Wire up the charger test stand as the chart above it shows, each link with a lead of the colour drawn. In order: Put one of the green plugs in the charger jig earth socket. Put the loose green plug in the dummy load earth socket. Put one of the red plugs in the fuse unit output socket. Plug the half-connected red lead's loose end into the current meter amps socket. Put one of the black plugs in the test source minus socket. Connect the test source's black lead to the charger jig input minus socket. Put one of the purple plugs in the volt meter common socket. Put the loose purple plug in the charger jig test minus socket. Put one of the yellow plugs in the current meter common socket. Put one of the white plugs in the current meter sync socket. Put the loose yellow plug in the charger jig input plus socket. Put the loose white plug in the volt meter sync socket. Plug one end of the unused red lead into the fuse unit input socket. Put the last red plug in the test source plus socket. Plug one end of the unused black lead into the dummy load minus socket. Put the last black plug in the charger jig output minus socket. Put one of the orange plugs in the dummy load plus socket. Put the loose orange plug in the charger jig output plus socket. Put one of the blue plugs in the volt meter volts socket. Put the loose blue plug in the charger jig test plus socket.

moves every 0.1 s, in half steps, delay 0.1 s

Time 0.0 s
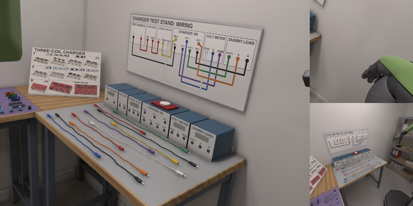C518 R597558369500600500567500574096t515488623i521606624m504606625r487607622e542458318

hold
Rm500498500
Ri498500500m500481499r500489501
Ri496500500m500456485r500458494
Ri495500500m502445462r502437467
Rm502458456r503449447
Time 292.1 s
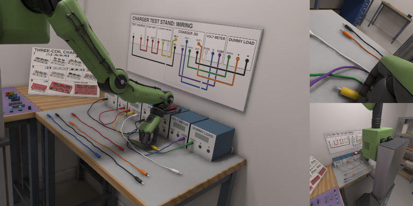C518 R508631512503600495439498421000t517537606i519553608m506544567r490541558e469559493

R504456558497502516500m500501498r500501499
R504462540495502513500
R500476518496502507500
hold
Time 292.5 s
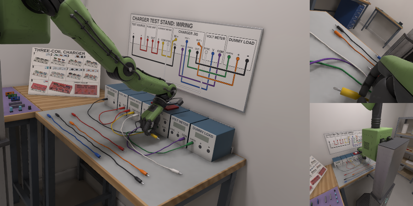C518 R508624521494600493439491422000t517537606i519553608m506544565r490542558e475549504

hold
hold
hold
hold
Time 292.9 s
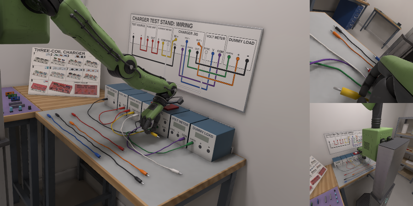C518 R508624521494600493439490422000t517537606i519553608m506545565r490542558e475548504

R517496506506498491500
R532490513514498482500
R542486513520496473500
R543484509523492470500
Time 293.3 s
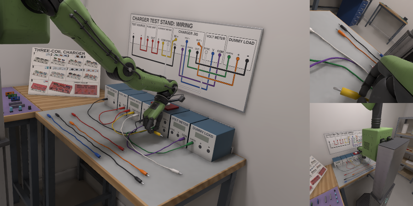C518 R513622524504600501440503420000t517537606i519553608m506545565r490542558e473553500

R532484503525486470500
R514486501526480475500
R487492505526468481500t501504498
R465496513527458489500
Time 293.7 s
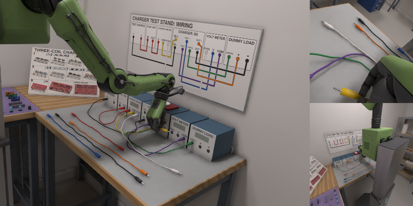C518 R517619525520596521454528416000t517537606i519553608m506545565r490542558e466563488

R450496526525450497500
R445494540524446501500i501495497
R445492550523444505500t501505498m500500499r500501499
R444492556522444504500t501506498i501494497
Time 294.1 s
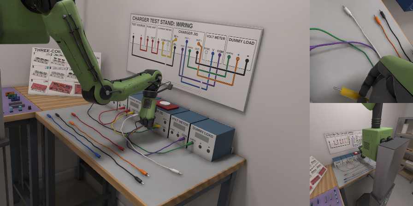C518 R506618533509590542487543411000t517537606i520553608m506545564r490542557e455570483

R443490558522446504500t501506497i501494496
R443490558520444504500m500500499r500500499
R445490558520446504500t500504498i500496497
R449494559518448502500m500500501r499500500
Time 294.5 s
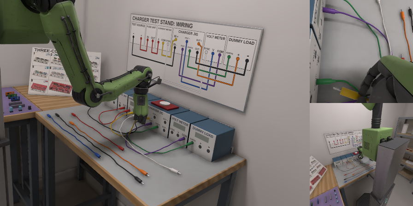C518 R494616545487583554520556419000t518537606i520553608m506545563r490543556e447572485

R460500557516454501500i500496498r500500501
R475506554515460499500
R495514546509474498500
R507516534504488499500
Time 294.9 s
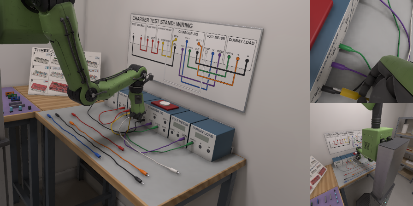C518 R488617555472578556540563433000t517537606i519553608m506545564r490543557e444572489

R510510519502496500500
R505504507
R500500500500500500500
hold
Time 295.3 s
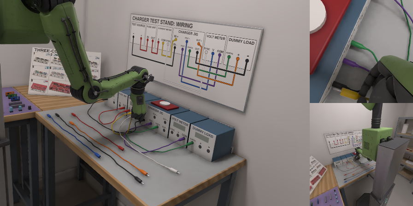C518 R489618558471578556542563434000t517537606i519553608m506545564r490543557e445571491

hold
R500500500502504498500
R502500500504508499500
R502500502
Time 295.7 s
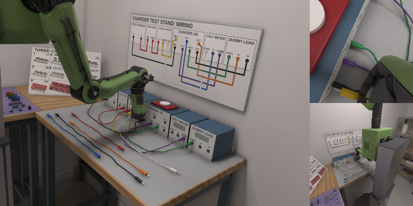C518 R490618558473577558541563434000t517537606i519553608m506545564r490543557e444571490

R503500505
R505500505500500500500
R507500506
R507500506
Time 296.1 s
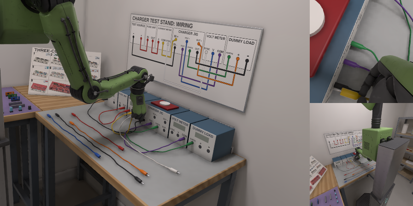C518 R490618559473577558540563434000t517537606i519553608m506545564r490543557e445571491

R507498506
hold
hold
hold
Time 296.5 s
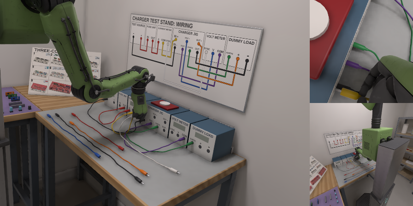C518 R491618560474577558540563434000t517537606i519553608m506545564r490543557e446570492

hold
R507502508502502498500i500495497r500499501
R512502513505502497500t501505498i501494497r499500500
R515500515t501506497i501493496m500500499r500500499
R515498515t502507497
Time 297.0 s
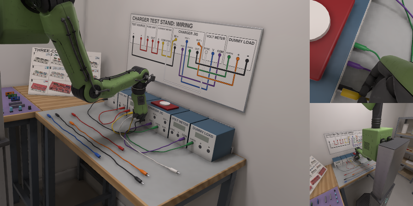C518 R492618561475577559540564435000t516537606i519553608m506545564r490543557e446570493

R517496516500500498500t503508496i502492495
R519496518
R521494519m500501499
R517494518i499491494
